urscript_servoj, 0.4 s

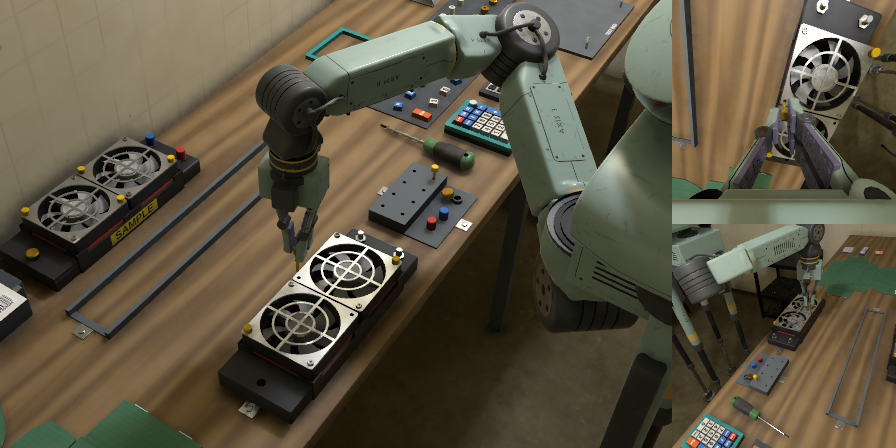R joints 48 113 -74 116 -62 93 143, 608 110 134, 0 0 -100, -95 -32 0, 9. Torso joints 574. Base. Camera 20 813 1025, 43 -59 -68, -80 -60 1
servoj([0.8424, 1.9783, -1.2881, 2.0297, -1.0815, 1.6261, 2.5026])
rq_move(236)
set_torso([0.574])
set_base([0.000, 0.000, 0.0000])

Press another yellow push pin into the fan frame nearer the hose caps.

servoj([0.8457, 1.9722, -1.2961, 2.0440, -1.0889, 1.6163, 2.5084])
rq_move(254)
